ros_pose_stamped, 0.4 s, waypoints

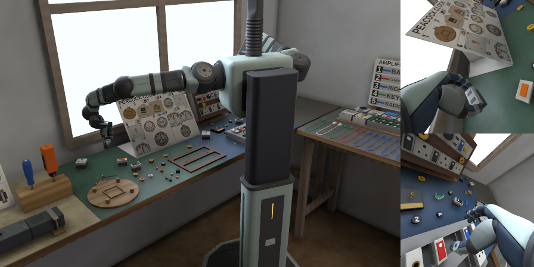R 441 -129 114, 1 -2 -100, 82 -57 2, 56, tips 12 5 104, 20 74 105, 5 74 105, -8 34 55. L 376 596 109, 0 0 -100, -89 46 0, 39, tips 12 -13 104, 20 -65 105, 5 -65 105, -8 -36 47. Base. Camera -1213 645 800, 87 -28 -40, -32 -95 -2
right_pose: {position: {x: 0.4413, y: -0.1286, z: 0.1138}, orientation: {x: 0.885, y: 0.465, z: -0.002, w: 0.011}}
right_gripper: {position: 0.0561}
right_thumb: {thumb_x: 0.0124, thumb_y: 0.0053, thumb_z: 0.1042}
right_index: {index_x: 0.0198, index_y: 0.0740, index_z: 0.1052}
right_middle: {middle_x: 0.0053, middle_y: 0.0740, middle_z: 0.1051}
right_ring: {ring_x: -0.0083, ring_y: 0.0338, ring_z: 0.0552}
left_pose: {position: {x: 0.3759, y: 0.5957, z: 0.1092}, orientation: {x: 0.518, y: -0.855, z: -0.002, w: 0.001}}
left_gripper: {position: 0.0393}
left_thumb: {thumb_x: 0.0121, thumb_y: -0.0129, thumb_z: 0.1045}
left_index: {index_x: 0.0200, index_y: -0.0646, index_z: 0.1054}
left_middle: {middle_x: 0.0052, middle_y: -0.0649, middle_z: 0.1052}
left_ring: {ring_x: -0.0082, ring_y: -0.0364, ring_z: 0.0470}
base: {forward: 0.0000, left: 0.0000, turn_left: 0.000}

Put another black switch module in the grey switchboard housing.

right_pose: {position: {x: 0.4820, y: -0.1459, z: 0.1145}, orientation: {x: 0.695, y: 0.719, z: -0.002, w: 0.003}}
right_gripper: {position: 0.0573}
right_thumb: {thumb_x: 0.0125, thumb_y: 0.0044, thumb_z: 0.1041}
right_index: {index_x: 0.0197, index_y: 0.0747, index_z: 0.1051}
right_middle: {middle_x: 0.0053, middle_y: 0.0747, middle_z: 0.1051}
right_ring: {ring_x: -0.0083, ring_y: 0.0338, ring_z: 0.0553}
left_pose: {position: {x: 0.3761, y: 0.5953, z: 0.1095}, orientation: {x: 0.518, y: -0.855, z: -0.002, w: 0.000}}
left_gripper: {position: 0.0246}
left_thumb: {thumb_x: 0.0132, thumb_y: -0.0291, thumb_z: 0.1015}
left_index: {index_x: 0.0189, index_y: -0.0552, index_z: 0.1039}
left_middle: {middle_x: 0.0053, middle_y: -0.0565, middle_z: 0.1032}
left_ring: {ring_x: -0.0082, ring_y: -0.0361, ring_z: 0.0469}
